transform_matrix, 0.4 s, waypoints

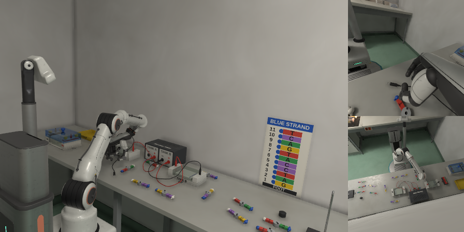R 503 265 69, -28 -23 -93, -62 78 -1, 12, tips 24 43 154, 25 91 157, 9 62 105, -14 57 93, -30 55 84. Base. Camera -588 -926 720, 80 56 -21, 59 -81 7
matrix: -0.733 -0.622 -0.276 0.503 -0.577 0.783 -0.234 0.265 0.362 -0.012 -0.932 0.069; gripper: 0.012; thumb: 0.024 0.043 0.154; index: 0.025 0.091 0.157; middle: 0.009 0.062 0.105; ring: -0.014 0.057 0.093; little: -0.030 0.055 0.084
base: 0.000 0.000 0.000

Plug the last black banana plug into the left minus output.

matrix: -0.756 -0.587 -0.289 0.475 -0.550 0.810 -0.204 0.238 0.354 0.005 -0.935 0.009; gripper: 0.011; index: 0.025 0.090 0.157; middle: 0.008 0.062 0.105; little: -0.030 0.056 0.084
